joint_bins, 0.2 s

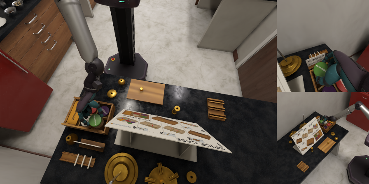R joints 10 78 36 67 53 -32 -24, 796 105 134, 43 41 -81, 71 -71 2, 35, tips 15 13 125, 15 80 126, 6 46 62, -10 42 56, -22 41 51. Torso joints 792. Base. Camera 894 329 699, -44 -9 -90, -20 98 0

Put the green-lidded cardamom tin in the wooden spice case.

126 137 127 122 120 129 134 52 128 128 128 128 128 128 128 128 128 128 128 128 128 128 128 128 128 128 128
